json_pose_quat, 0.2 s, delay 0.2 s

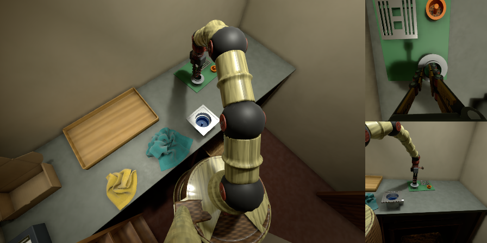R 775 16 77, 1 0 -100, -78 -63 -1, 15. Base. Head -6 65. Camera 42 185 927, 42 -5 -91, -11 -99 0
{"arm": {"position": [0.775, 0.016, 0.077], "rotation": [0.003, -0.903, 0.430, -0.007], "gripper": 0.015}, "base": [0.000, 0.000, 0.000], "head": [-0.105, 1.133]}

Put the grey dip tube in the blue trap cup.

{"arm": {"position": [0.776, 0.016, 0.093], "rotation": [0.003, -0.903, 0.429, -0.006], "gripper": 0.011}}
